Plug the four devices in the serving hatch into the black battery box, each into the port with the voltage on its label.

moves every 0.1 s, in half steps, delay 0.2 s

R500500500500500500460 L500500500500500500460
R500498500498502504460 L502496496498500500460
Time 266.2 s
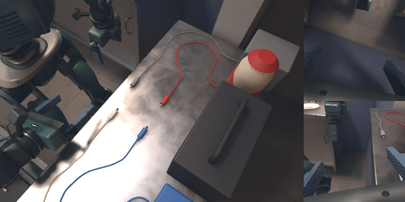C562 R456624312546530583588472461110e368649275 L468649376500600500545500589110e509597440

R502494498495508510460 L505490490496502500460
R504488496490514515460 L510480483490502499460
R506484497486518521460 L515468471484504496500
R506482497483520526460 L524454460479508494500
R506480497483520526466 L531440449473514491500
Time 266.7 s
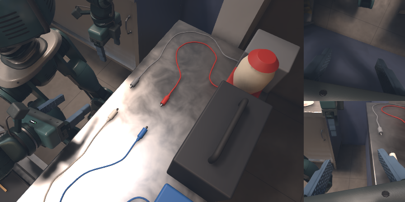C562 R456622311549538578587477456076e368646272 L469646373500600495546504589074e509596440

R504480496483520526500 L541428438465520484500
R504480496483520526500 L549416431458528474500
R505480494483522526500 L564412426456540457500
R507480495483522526500 L576416425456548441500
R507482495483522526500 L583430432459554427500e492496535
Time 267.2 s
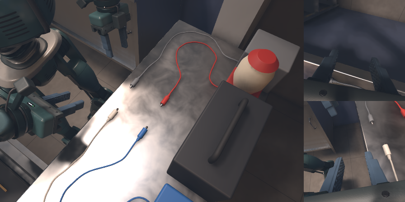C562 R458617310550562561582490443038e375633259 L480628358512593464564520574056e509590443

R507482495483520526500 L583444440465556414500e488508543
R507482495485520525500 L576460449471554407500e485520545
R506484497486518521500 L563472458478550405500e484528543
R506488499488514517500 L546476464482548404500
R506492499493510511500e531470495 L531476471484550402500
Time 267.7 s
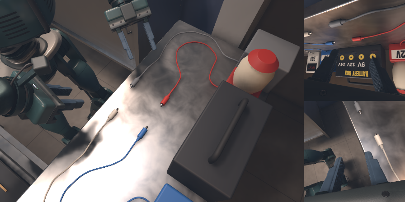C562 R459612309543580541570499429038e391620252 L501612342539555426592477532056e506590451

R504496498495506508500e513478493 L517478476484552400500
L504478478486552400500
L494482483490552400500
L487484489494554401500
L484494494498556401500
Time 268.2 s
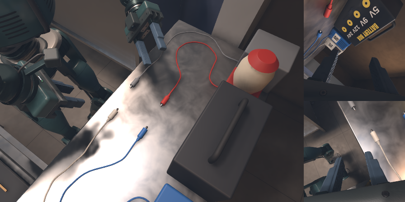C562 R460611309539586534565500424038e398614251 L506606334527509404547412505056e501598461

L486502499502556404500
L492512501506558404500
L498518502510558404500
L506526503512558405500
L514532501516560405500
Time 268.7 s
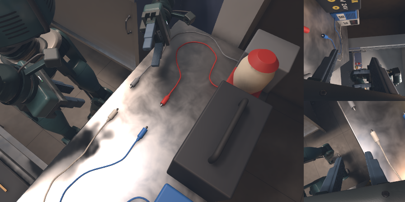C562 R460611309539586534565500424038e398614251 L504606333479506402461408502056e499605462

L522536498520560408500
L529538493523558410500
L533534489527554416500
L535528488526548426500
L531518489524540440500
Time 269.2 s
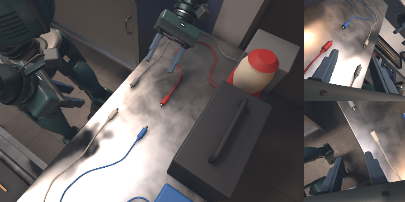C562 R460611309539586534565500424038e398614251 L510615333455551427411465529056e507599445

L525512489521532452500
L519506490516522465500
L513504493510514477500
L508500497505508488500
hold
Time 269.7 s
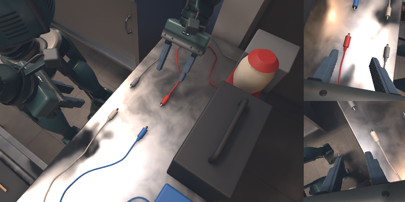C562 R460611309539586534566500424038e398614251 L517618330467581451416498554056e511588428

hold
L498502498500498500482
L495516485
L493532471500500500500
L490546459e501514466
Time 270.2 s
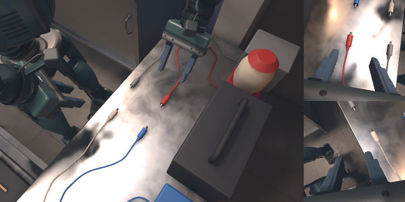C562 R460611309539586534566500424038e398614251 L517619329469583453417500555051e511586425

L489554455e498518464
L490548463e497518470
L490538477
L493524487500500500500
L497516494
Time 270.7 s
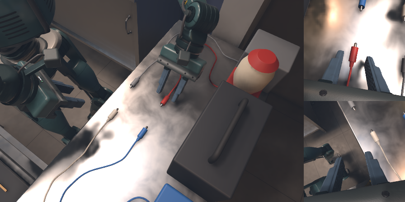C562 R460611309539586534566500424038e398614251 L515630320469583454417500556038e510591418

L498506496
L498504498
L498504498500500500462
hold
hold
hold
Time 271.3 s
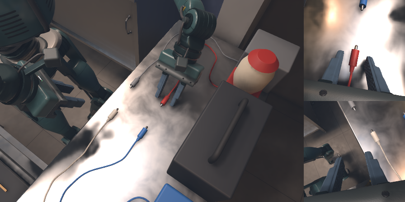C562 R460611309539586534566500424038e398613251 L514633318469583454417500556037e510592416

hold
hold
hold
hold
L501484490500498500500
L500466482500490500500
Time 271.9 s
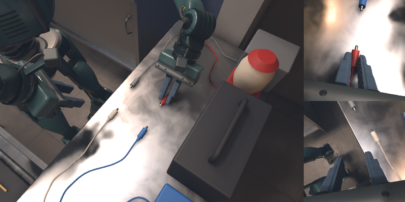C562 R460611309539586534566500424038e398614251 L514633318469583454417500556013e510592416

L498458478500474500500
L498464478500458498500
L500472478498448500500
L500478478498446500500
L500484476500446500500
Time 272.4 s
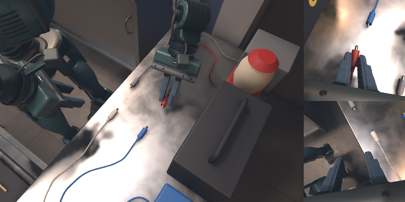C562 R460611309539586534566500424038e398613251 L513626314478583449408500540013e510587415

L499486474500446500500
L497490474500446500500e492460481
L498494476500446500500e489458471
L498496476500444502500
R500500500 L498498476500444502500
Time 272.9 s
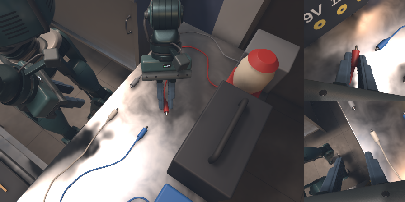C562 R460611309539586534566500424038e398614251 L513622307508583445401501487013e509578413

L496500476500446500500
L498500476498446500500
L500500478498444500500
L502500478500446500500
L505502474500454500500
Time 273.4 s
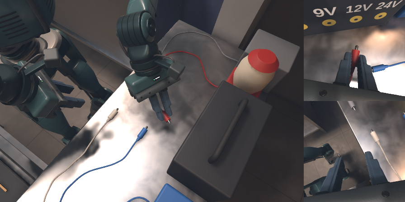C562 R460611309539586534566500424038e398614251 L513622300533583455419500441013e505571401

L509504473500462500500
L515504475500474500500
L516504480500488500500
L511502487
hold
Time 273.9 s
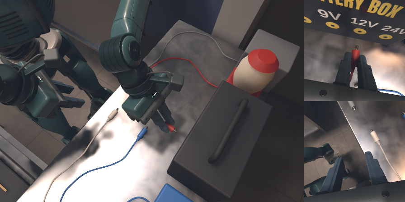C562 R460611309539586534566500424038e398614251 L515622294546583469444500417013e498569386

L500500500
hold
L502500498
L513500493
L521500488498500500500
L519500488
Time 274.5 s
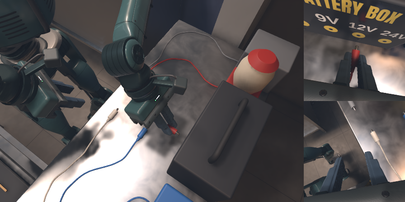C562 R460611309539586534566500424038e398614251 L516622292546583469444500417013e497570385

L515500489
L515500491
L515500489
L522500486
L526500485
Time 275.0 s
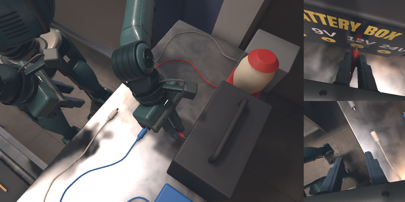C562 R460611309539586534566500424038e398614251 L521623290546583468444500417013e496572383

L526500485
hold
L511500493
L504500498
L500500502
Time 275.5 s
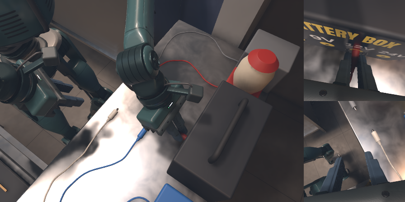C562 R460610309539586534566499424038e398614251 L522622289545584469444500417013e495573380

L498500502498500498500
hold
hold
L498500502500500500518
hold
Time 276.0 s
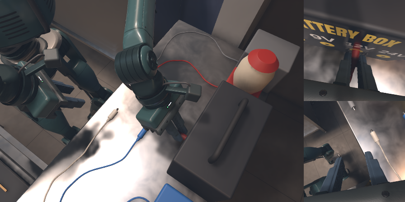C562 R460611309539586534566500424038e398614251 L522623289547583468444500417013e496573382

hold
hold
hold
hold
L494488503
L483470512
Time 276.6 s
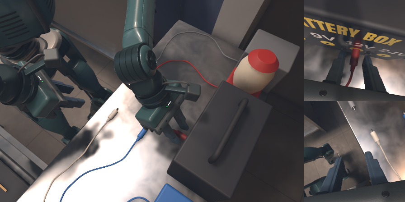C562 R460611309539586534566500424038e398614251 L522623289547583468444500417031e496572382

L473458529500508500500
L464454553500524500500
L465464567502540500508e537470592
L471480565502550500500e536486596
L476494560502554500500e535506594
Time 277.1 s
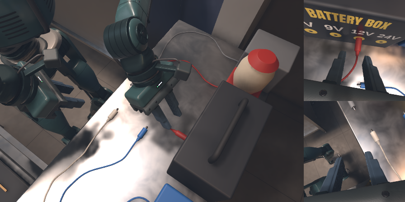C562 R460611309539586534566500424038e398614251 L516614297543582463435500424031e499567390

L478500558502556502500e529514587
R507504495500496500500 L478500560502556502500
R515510487502490500500 L478498560502556500500
R529518477502482500500 L478498560502556500500
R539526468500474500500 L478498560502556500500
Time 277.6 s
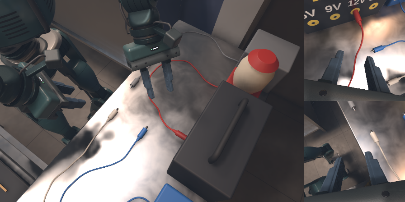C562 R461611308539586535567500426038e398614251 L509612313520583448407500464039e507567414

R544528464500472498500 L478496562502554500500
R540526466500474498500 L478498562502554500500
R531520473500480500500 L478498562502552500500
R522514482500486500500 L479498564502544500500
R513508489500492500500 L482498558502532500500
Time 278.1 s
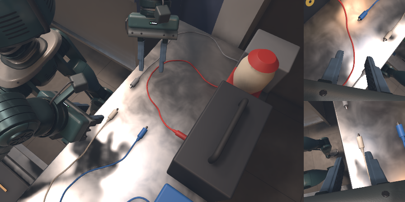C562 R471617300530585543582500443038e400617253 L503611330493584446401501513039e509575433

L487498547502518500500
L491498529
L497500512
hold
hold
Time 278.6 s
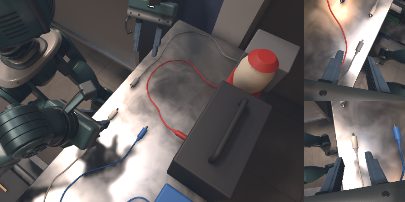C562 R473619298527585545585501447038e402618254 L500610341483584449405500532039e508578444

hold
R507512511
R516528524498502500500
R521542532498504500500
R523548532
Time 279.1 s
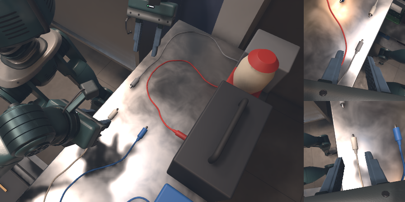C562 R474620300528585545585501447038e402618254 L500610341483584449405500532039e508578444

R519542528500504498500
R512532517
R507522511500500500500
R503516506
hold
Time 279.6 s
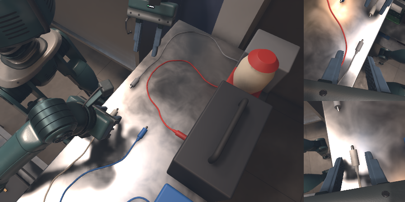C562 R479631306529585543583500444038e404624257 L500610341483584449405500532039e508578444

hold
hold
R502506502500500500462
hold
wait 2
R502506500
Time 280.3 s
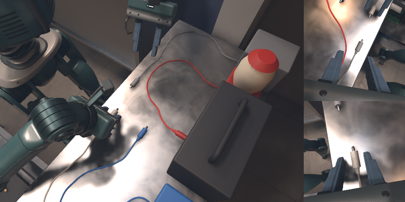C562 R479631307529585543583499445029e404624258 L500610341483584449405500532039e508578444

hold
hold
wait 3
R509486495500504502500
R519466490500510502500
R528456485500526500500
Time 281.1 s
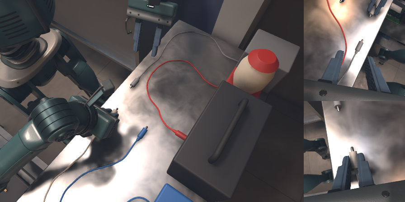C562 R479631307530585543583499445013e404624258 L500610341483584449405500532039e508578444

R530462481500542500500
R530470479500552500500
R530478477500554500500
R532486477500554498500
R532488477500554498500
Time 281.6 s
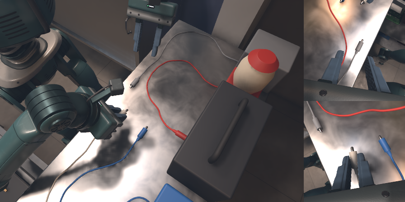C562 R486623303539585534565500424013e409620257 L500610341483584449405500532039e508578444

R532494477500556500500e525498511
R533496475500556500500e529498513
R531498475498554500500e529496513
R529500475498554500500
R529500475500556500500
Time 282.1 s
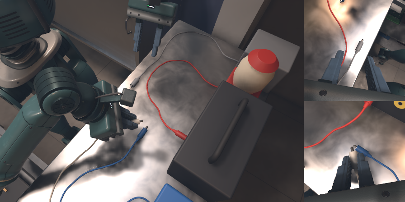C562 R495620296552585508515501401013e415618259 L500610341483584449405500532039e508578444

R529502475500554500500e528472505
R529502477500554500500e524454496
R529502473500554500500e526450499
R529502473500548500500e528458505
R531502475500538500500e525464507
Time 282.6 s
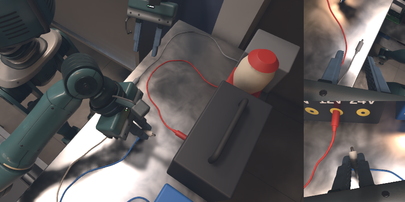C562 R502620290550585485470500405013e422612261 L500610341483584449405500532039e508578444

R529504477500524500500e518468504
R526504481e508482501
R515502489500502498500e504492500
hold
R500500500500500500500
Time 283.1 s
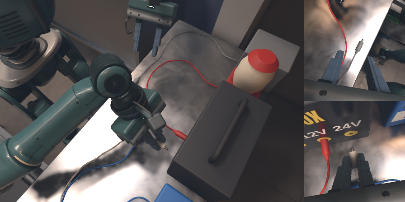C562 R510621283543585471444501417013e428603262 L500610341483584449405500532039e508578444

hold
hold
R505498494
R509496489498500500500
R511496487
R511498487
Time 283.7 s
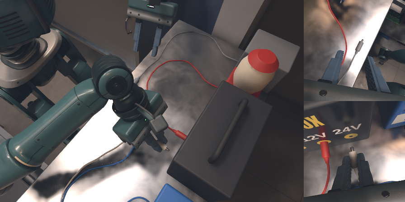C562 R511621282543585471443501418013e428603262 L500610341483584449405500532039e508578444

R511498489498500500500
R513498489
R515500489
R515500489
R520500486500500498500
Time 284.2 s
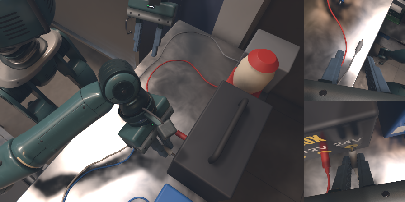C562 R514620279543585470444499417013e429602263 L500610341483584449405500532039e508578444

R524500482
R524500482
L504502498
R509500491
R502500496
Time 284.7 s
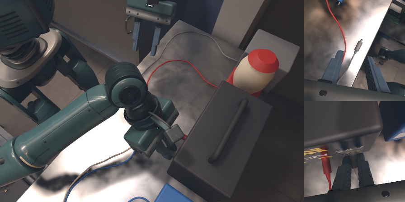C562 R516620278542586471444500417013e431601264 L499610342483584449405501532039e508578444

R498500500
R498498502
R498498502
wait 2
R498498502500500500518
hold
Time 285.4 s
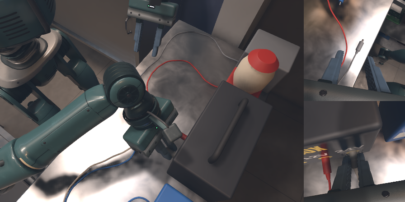C562 R516620278544585470444500417013e430602263 L500610341483584449405500532039e508578444

hold
R498500500
hold
hold
R494490503
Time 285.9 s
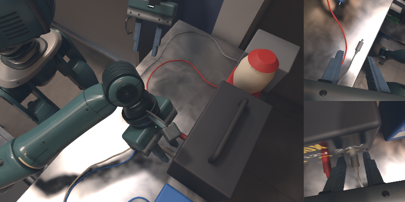C562 R516620279544585470444500417031e430602263 L500610341483584449405500532039e508578444

R485472511
R470458519500490500500
R451456527500474500500
R443466530500460500507
R447482529500450500500
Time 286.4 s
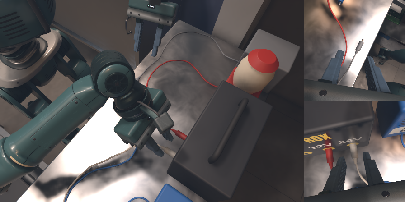C562 R511614282545585472448500415031e429600262 L500610342483584449405500532039e508578444

R453496525502446500500
R455500524502446500500
R453500523502446500500
R451498525502446498500
R451500525502446498500 L498506500500506500500
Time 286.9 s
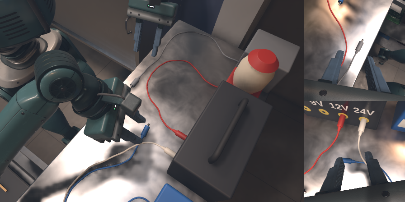C562 R498610289554584495492500400038e416601254 L500610341483584449405500532039e508578444

R451500523500446500500 L494516497500516500500
R451500523500446500500 L490528495500524500500
R449500523502446500500 L491534493500528500500
R449498523502450500500 L490532495500528500500
R450500521500456500500 L492524497500522500500
